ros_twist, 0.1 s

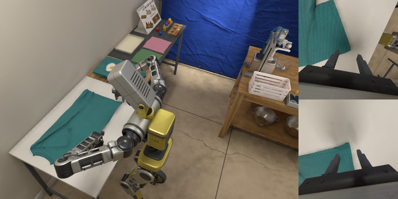R 403 -309 58, 1 0 -100, -100 -1 -1, 52. L 268 184 58, 0 -1 -100, -100 0 0, 55. Base. Camera -282 736 1385, 26 -63 -73, -91 -42 4

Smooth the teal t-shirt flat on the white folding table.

right_twist: {linear: {x: 0.004, y: -0.001, z: -0.025}, angular: {x: 0.00, y: 0.00, z: 0.00}}
right_gripper: {position: 0.052}
left_twist: {linear: {x: 0.014, y: -0.001, z: -0.026}, angular: {x: 0.00, y: 0.00, z: 0.00}}
left_gripper: {position: 0.055}
cmd_vel: {linear: {x: 0.000, y: 0.000}, angular: {z: 0.00}}
